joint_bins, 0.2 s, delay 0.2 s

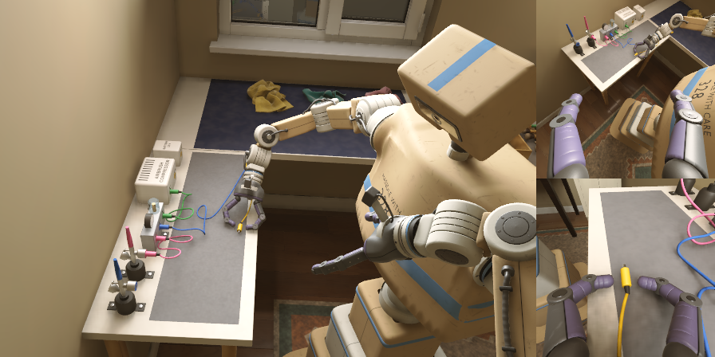R joints -3 61 -10 88 -52 24 113, 358 -348 3, 41 73 -55, 87 -49 0, 31, tips 0 -24 130, 0 23 131. L joints 109 41 -41 142 -78 26 -114, 268 87 388, 24 -66 -71, -85 -50 18, 126, tips 0 75 146, 0 -74 147. Torso joints 483. Base. Camera 566 548 945, -24 -74 -63, -96 26 6

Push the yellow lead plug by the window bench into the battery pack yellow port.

115 129 140 138 134 124 136 58 128 128 128 128 128 128 128 128 128 128 128 128 128 255 128 128 128 128 128 128 128 128 128 128
